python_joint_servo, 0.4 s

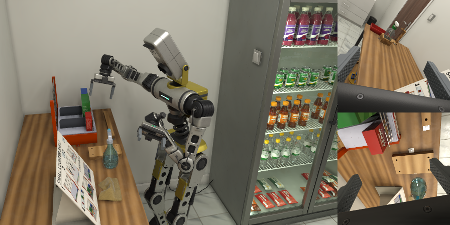R joints 138 101 -104 130 -79 103 142, 303 -377 1137, 29 9 -95, -91 34 -25, 110. L joints 10 0 -41 136 -89 -102 -121, 360 240 1133, 57 82 -6, 77 -50 39, 104. Torso joints 462. Base. Camera 1073 1267 1849, -56 -72 -41, -80 60 4
right.servo_j([2.411, 1.762, -1.822, 2.264, -1.384, 1.806, 2.472])
right.gripper.move(0.110)
left.servo_j([0.183, 0.000, -0.716, 2.380, -1.547, -1.776, -2.113])
left.gripper.move(0.104)
torso.move(0.462)
base.move(0.000, 0.000, 0.000)

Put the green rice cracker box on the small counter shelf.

finish()
